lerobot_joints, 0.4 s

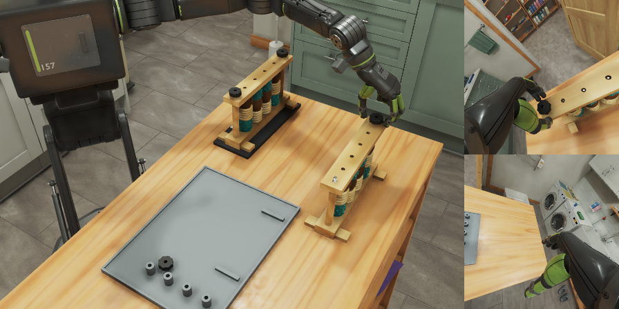R joints 91 33 -55 87 -121 100 -138, 580 -180 341, 0 0 -100, 100 0 0, 96, tips 15 -12 123, 21 106 124, 4 106 125, -13 107 122, -28 104 102. L joints 113 78 -114 64 76 -58 33, 486 680 183, -1 0 -100, -74 -67 1, 43, tips 15 -18 124, 24 -76 126, 7 -75 125, -10 -40 62, -22 -40 57. Torso joints 454. Base. Camera 1302 27 938, -71 24 -66, 34 94 -2
{"right_j1.pos": 91.0, "right_j2.pos": 32.9, "right_j3.pos": -55.2, "right_j4.pos": 86.7, "right_j5.pos": -120.7, "right_j6.pos": 99.9, "right_j7.pos": -138.1, "right_grip.pos": 100, "right_thumb_x.pos": 14.9, "right_thumb_y.pos": -12.0, "right_thumb_z.pos": 123.1, "right_index_x.pos": 21.1, "right_index_y.pos": 105.6, "right_index_z.pos": 124.2, "right_middle_x.pos": 3.9, "right_middle_y.pos": 106.3, "right_middle_z.pos": 125.3, "right_ring_x.pos": -12.5, "right_ring_y.pos": 106.7, "right_ring_z.pos": 121.6, "right_little_x.pos": -28.2, "right_little_y.pos": 104.3, "right_little_z.pos": 102.2, "left_j1.pos": 112.8, "left_j2.pos": 78.3, "left_j3.pos": -114.0, "left_j4.pos": 64.5, "left_j5.pos": 75.7, "left_j6.pos": -58.4, "left_j7.pos": 32.6, "left_grip.pos": 45, "left_thumb_x.pos": 15.2, "left_thumb_y.pos": -17.5, "left_thumb_z.pos": 124.4, "left_index_x.pos": 24.2, "left_index_y.pos": -76.2, "left_index_z.pos": 125.6, "left_middle_x.pos": 6.8, "left_middle_y.pos": -75.4, "left_middle_z.pos": 125.1, "left_ring_x.pos": -10.4, "left_ring_y.pos": -40.2, "left_ring_z.pos": 62.3, "left_little_x.pos": -22.0, "left_little_y.pos": -40.0, "left_little_z.pos": 56.8, "t1.pos": 454.0, "forward.pos": 0.0, "left.pos": 0.0, "turn_left.pos": 0.0}

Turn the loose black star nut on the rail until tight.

{"right_j1.pos": 91.1, "right_j2.pos": 32.8, "right_j3.pos": -55.2, "right_j4.pos": 86.7, "right_j5.pos": -120.7, "right_j6.pos": 99.9, "right_j7.pos": -138.1, "right_grip.pos": 100, "right_thumb_x.pos": 14.9, "right_thumb_y.pos": -12.0, "right_thumb_z.pos": 123.1, "right_index_x.pos": 21.1, "right_index_y.pos": 105.6, "right_index_z.pos": 124.3, "right_middle_x.pos": 3.9, "right_middle_y.pos": 106.3, "right_middle_z.pos": 125.3, "right_ring_x.pos": -12.6, "right_ring_y.pos": 106.7, "right_ring_z.pos": 121.6, "right_little_x.pos": -28.2, "right_little_y.pos": 104.3, "right_little_z.pos": 102.2, "left_j1.pos": 111.2, "left_j2.pos": 66.3, "left_j3.pos": -119.1, "left_j4.pos": 57.6, "left_j5.pos": 66.1, "left_j6.pos": -78.0, "left_j7.pos": 79.4, "left_grip.pos": 45, "left_thumb_x.pos": 15.3, "left_thumb_y.pos": -17.7, "left_thumb_z.pos": 124.5, "left_index_x.pos": 24.2, "left_index_y.pos": -76.1, "left_index_z.pos": 125.6, "left_middle_x.pos": 6.6, "left_middle_y.pos": -76.3, "left_middle_z.pos": 125.0, "left_ring_x.pos": -10.4, "left_ring_y.pos": -40.2, "left_ring_z.pos": 65.1, "left_little_x.pos": -21.7, "left_little_y.pos": -39.6, "left_little_z.pos": 58.6, "t1.pos": 453.6, "forward.pos": 0.0, "left.pos": 0.0, "turn_left.pos": 0.0}
